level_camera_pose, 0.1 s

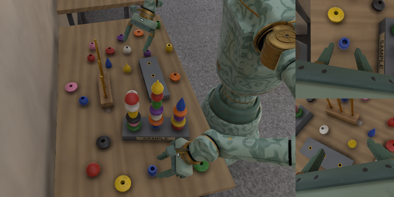R -59 669 852, -41 76 -50, -77 1 64, 110. L 43 763 316, -64 77 3, 5 1 100, 54. Base. Camera 826, 0 78 62, 100 0 0
R485667463459576450423501564110 L511691329436577503505501600054 B500500500

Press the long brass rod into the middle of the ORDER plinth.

R480670460459576450424501565110
